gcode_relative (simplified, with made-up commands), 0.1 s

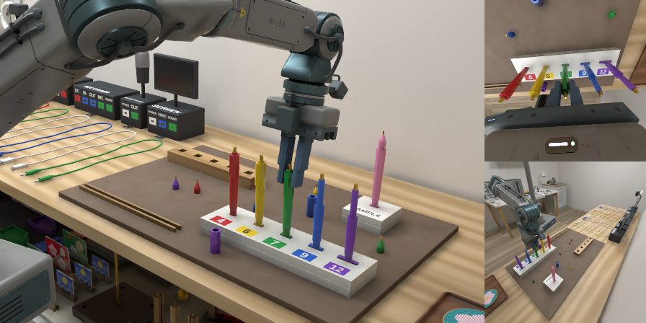R 399 -417 943, -17 4 -98, -23 -97 0, 16. Camera -398 -722 1281, 84 41 -35, 45 -89 3

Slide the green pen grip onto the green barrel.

G91 G1 X0.0 Y0.0 Z0.0 A0.0 B0.0 C0.0 S33.8
